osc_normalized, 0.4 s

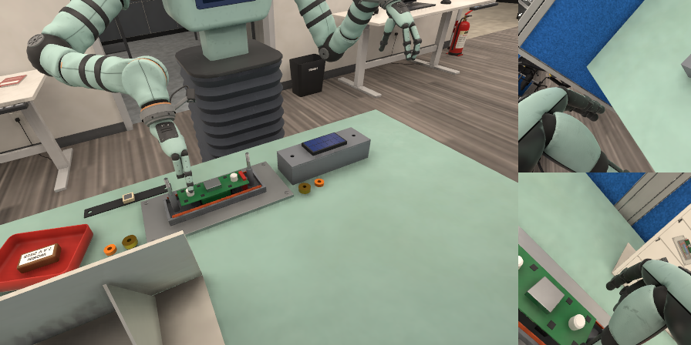R 501 -277 942, 0 0 -100, 100 -1 0, 57, tips 13 -9 104, 13 86 104, 5 37 63. L 413 328 1054, 0 0 -100, -100 0 0, 81, tips 13 10 103, 18 -89 104, 3 -90 105. Base. Camera 1010 -301 1293, -75 27 -60, 40 91 -9

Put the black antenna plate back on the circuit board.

[-0.247, -0.330, 0.183, 0.000, 0.000, 0.000, 0.33, 0.002, 0.092, -0.089, 0.000, -0.098, -0.071, 0.000, 0.000, 0.000, 0.000, 0.002, -0.001, 0.000, 0.000, 0.000, -1.00, 0.000, 0.000, 0.000, 0.000, 0.000, 0.000, 0.000, 0.000, 0.000, 0.000, 0.000, 0.000]
